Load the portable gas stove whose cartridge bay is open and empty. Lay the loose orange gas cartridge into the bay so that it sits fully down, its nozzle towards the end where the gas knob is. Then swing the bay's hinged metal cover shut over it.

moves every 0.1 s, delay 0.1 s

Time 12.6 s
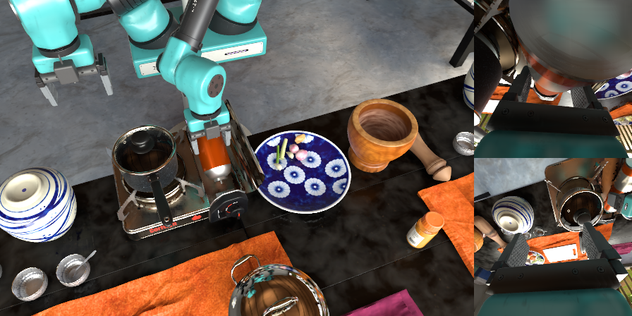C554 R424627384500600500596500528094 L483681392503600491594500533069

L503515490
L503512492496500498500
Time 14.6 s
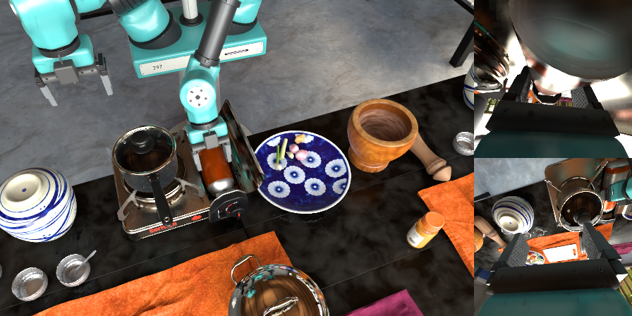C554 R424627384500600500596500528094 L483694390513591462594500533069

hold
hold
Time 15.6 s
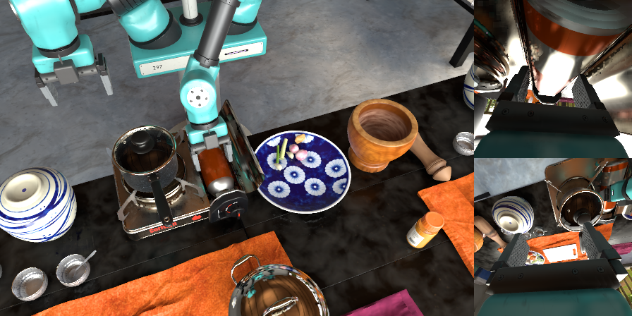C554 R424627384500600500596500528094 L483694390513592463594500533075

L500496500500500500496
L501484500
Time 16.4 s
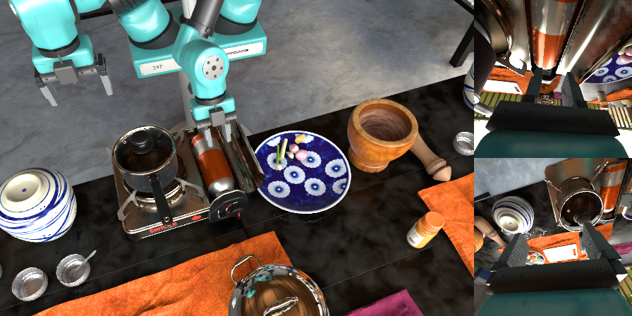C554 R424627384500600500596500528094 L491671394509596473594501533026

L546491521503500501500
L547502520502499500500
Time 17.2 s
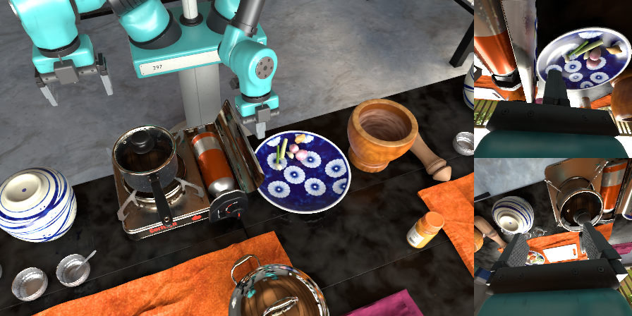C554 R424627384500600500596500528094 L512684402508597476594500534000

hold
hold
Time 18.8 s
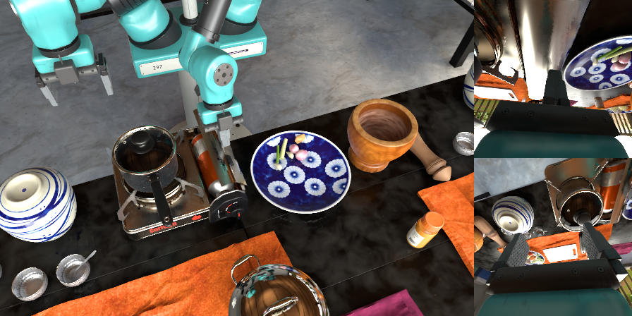C554 R424627384500600500596500528094 L490679395508597476594500534000

L487509495
L487510495
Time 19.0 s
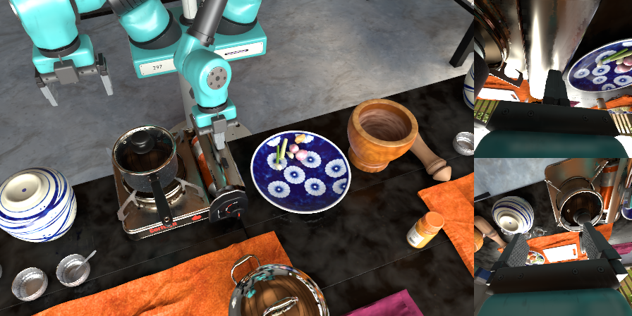C554 R424627384500600500596500528094 L486681393508597476594500534000

L489510496
L490510497
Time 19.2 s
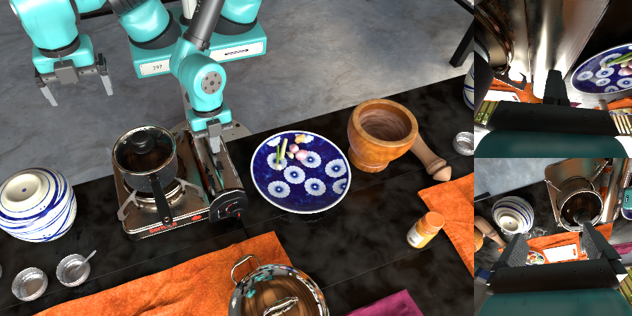C554 R424627384500600500596500528094 L484683392508597476594500534000

L494507498
hold
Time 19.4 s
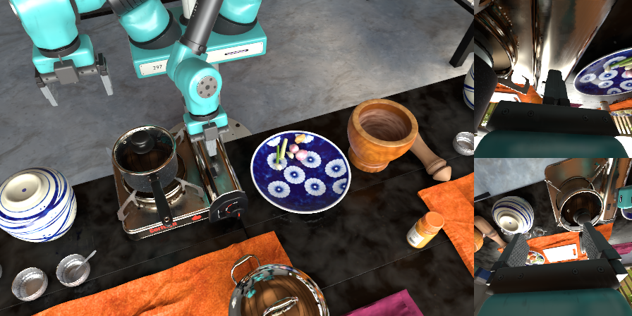C554 R424627384500600500596500528094 L481685392508597476594500534000

hold
L500500500
L500498500500500500540
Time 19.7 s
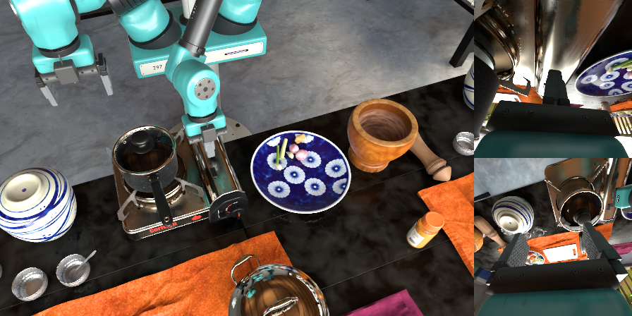C554 R424627384500600500596500528094 L481685392508597476594500534000

L503489501500500500540
L507479504500500500540
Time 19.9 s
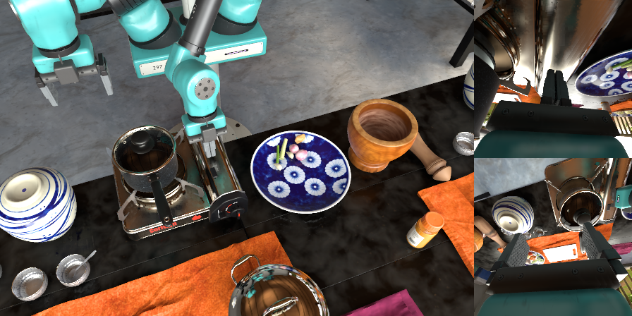C554 R424627384500600500596500528094 L481684392508597476594500534010

L510470511500500500540
L511467518500500500540
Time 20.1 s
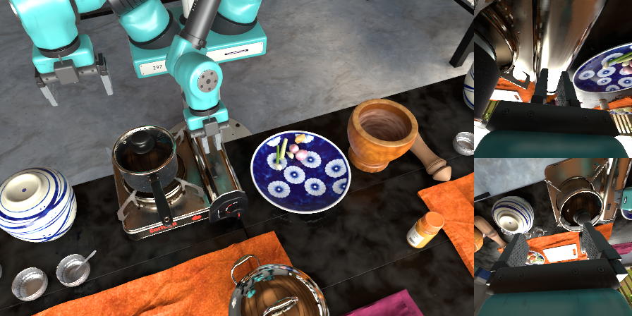C554 R424627384500600500596500528094 L484678394508597476594501534028

L512466524500500500540
L511470526500500500540
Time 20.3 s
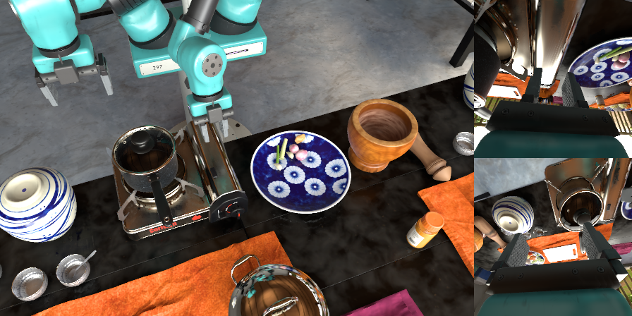C554 R424627384500600500596500528094 L486670399508597475594501534046

L508475523500500500540
L506481517501500500539
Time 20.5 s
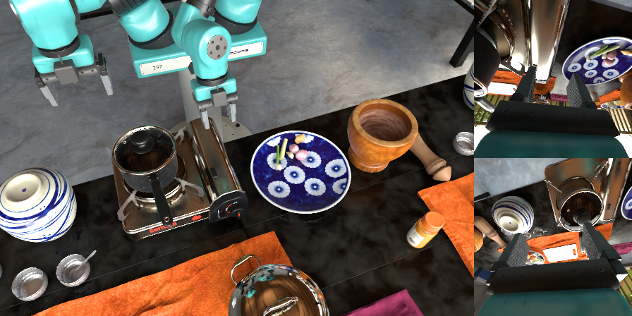C554 R424627384500600500596500528094 L488664404508596475594501534064

L503490509
hold
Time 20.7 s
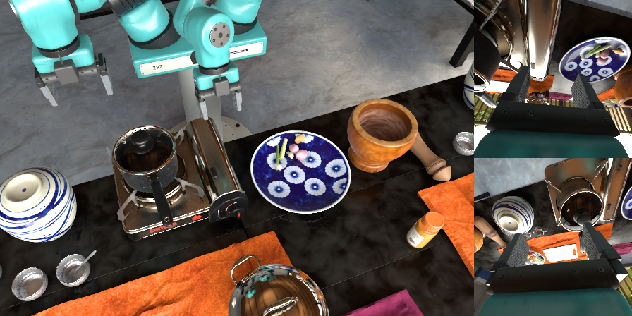C554 R424627384500600500596500528094 L489662406508597476594501534082

hold
hold
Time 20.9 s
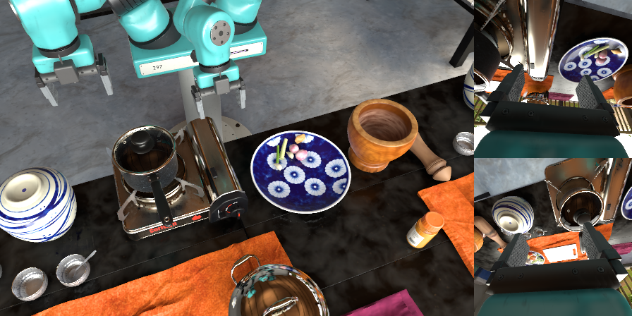C554 R424627384500600500596500528094 L489662406508597476594501534094

hold
hold
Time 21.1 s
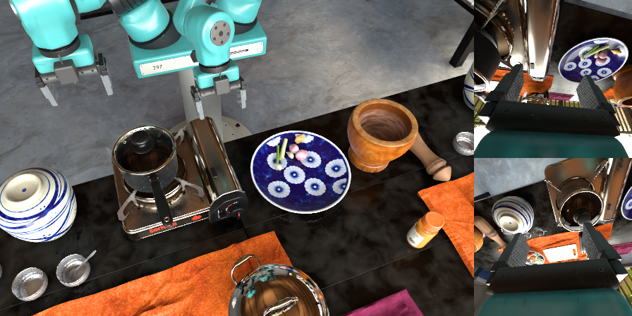C554 R424627384500600500596500528094 L489662406508597476594501534094

hold
hold
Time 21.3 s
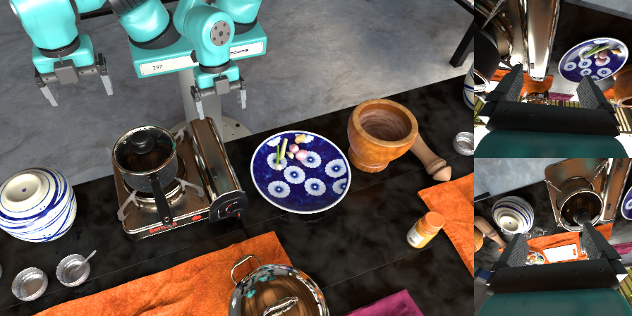C554 R424627384500600500596500528094 L489662406508597476594501534094

hold
hold
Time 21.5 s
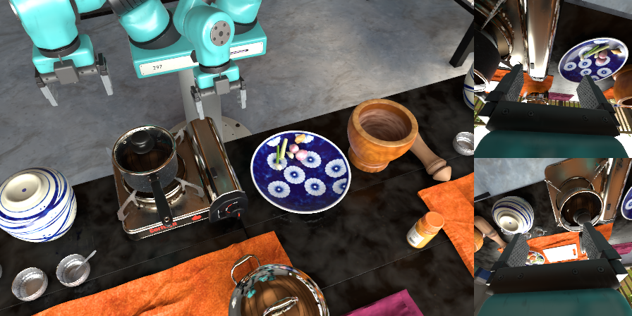C554 R424627384500600500596500528094 L489662406508597476594501534094

hold
hold
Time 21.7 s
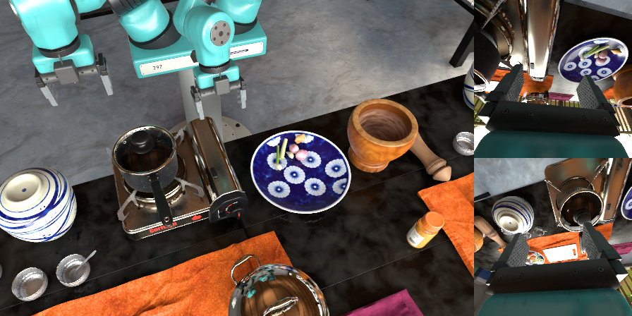C554 R424627384500600500596500528094 L489662406508597476594501534094

done
